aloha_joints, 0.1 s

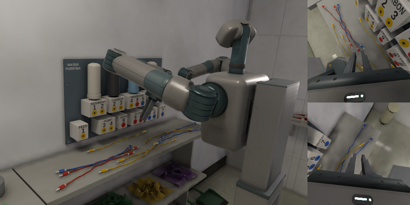R joints 107 48 -106 134 -95 102 -27, 479 -314 180, 14 -39 -91, -94 -35 0, 21. L joints 105 9 -103 110 -85 100 -15, 519 42 181, 16 39 -91, 92 -39 0, 21. Torso joints 725. Camera -341 969 590, 63 -74 -25, -75 -66 6
[1.837, 0.148, -1.794, 1.911, -1.490, 1.738, -0.255, 0.16, 1.869, 0.841, -1.849, 2.339, -1.659, 1.784, -0.470, 0.16, 0.725]

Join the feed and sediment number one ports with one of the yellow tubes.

[1.822, 0.071, -1.864, 1.781, -1.441, 1.708, -0.127, 0.16, 1.869, 0.852, -1.950, 2.272, -1.677, 1.764, -0.345, 0.16, 0.725]
